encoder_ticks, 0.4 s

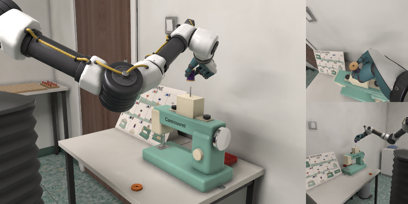R joints 30 55 86 77 -64 36, 573 -457 397, 29 69 -67, 92 -39 0, 14, tips 15 26 124, 15 64 125, 7 45 63, -10 43 56, -22 42 51. Torso joints 400. Base. Camera -429 -879 559, 84 49 -24, 51 -86 1
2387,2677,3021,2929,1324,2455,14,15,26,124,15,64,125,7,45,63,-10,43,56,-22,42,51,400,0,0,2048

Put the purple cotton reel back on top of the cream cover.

2387,2654,2997,2918,1343,2442,0,16,40,120,17,50,122,7,45,63,-10,42,56,-21,41,51,400,0,0,2048
